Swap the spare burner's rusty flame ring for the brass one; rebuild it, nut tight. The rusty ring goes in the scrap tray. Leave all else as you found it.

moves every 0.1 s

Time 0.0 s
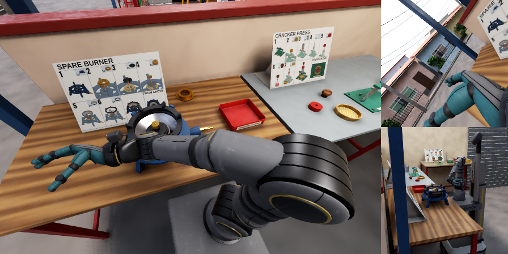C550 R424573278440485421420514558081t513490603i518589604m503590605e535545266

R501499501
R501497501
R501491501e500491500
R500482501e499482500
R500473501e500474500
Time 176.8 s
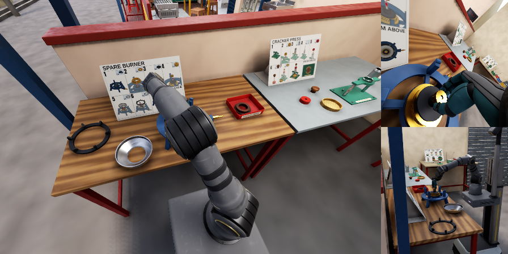C550 R489622376498600500594501533022t511520604i517556605m503555606e499559295

R499500500499543498500
Rt505521493i500488496
hold
hold
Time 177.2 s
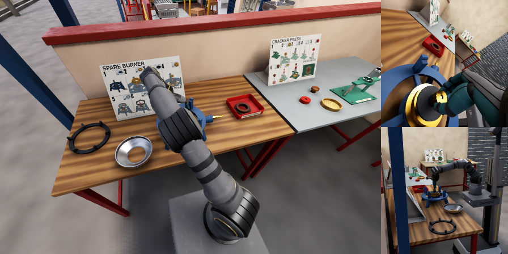C550 R489622375500600500600500497022t511521604i518556605m504555606e494567302

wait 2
Rt503512497i500493498m500496498
Rt500501500i500499500m500499500
Rt500499500i500501500m500501500
Rt500498500i500501500m500501500
Rt500498500i500502500m500502500
R501500500500500500500t500498500i500502500m500503500
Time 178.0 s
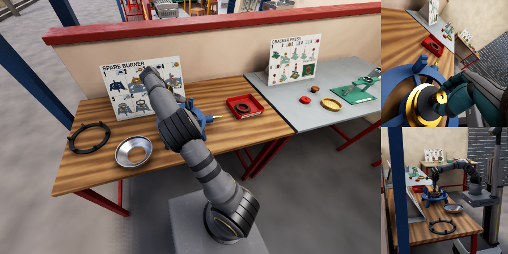C550 R489622375500600500600500496027t511519604i518559606m503558606e494568303

Rt501494500i500507500m500509499
Rt501496500i500505500m500507499
Rm500504499
hold
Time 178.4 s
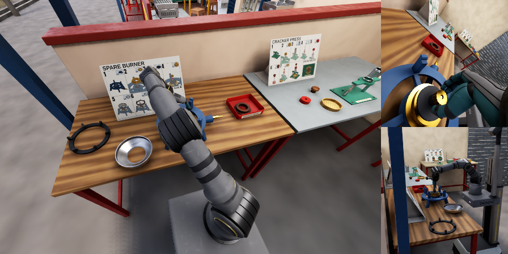C550 R489622375500600500600500496038t512515604i518565606m503565605e494567302

R501499501500490500500
R501499501500470500500
R501499501500449500500
R500499500500435500500
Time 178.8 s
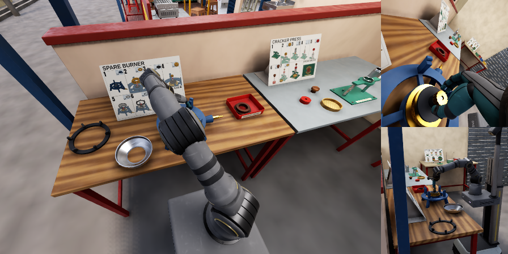C550 R489622376500600500598500519038t512514604i518565606m503565605e496563298

R500500499500429500500
R499500499500426500500
R500500498500426500500
R499500498500426500500
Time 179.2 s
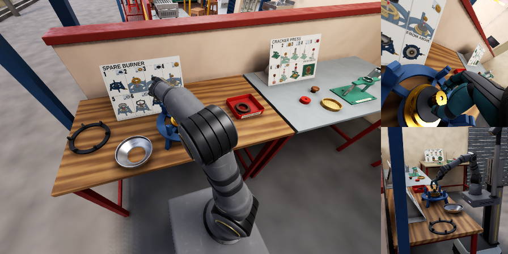C550 R489622376500600499558501582038t512514604i518565606m503565605e510551286

R500500498500430501500
R500499499501436501500
R501498501502443501500
R502497502502447501500e522498504
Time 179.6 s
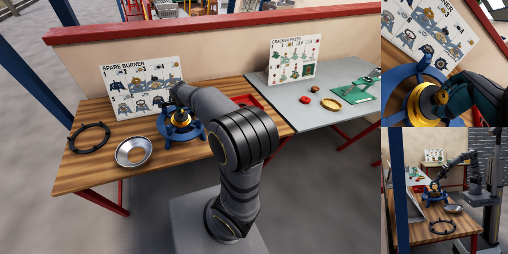C550 R488623375500600498490502599038t512514604i518565606m503565605e521547282

R502498503502449501500
R502497503501449501500
R501497503501444502500e514506525
R499497503501438502500
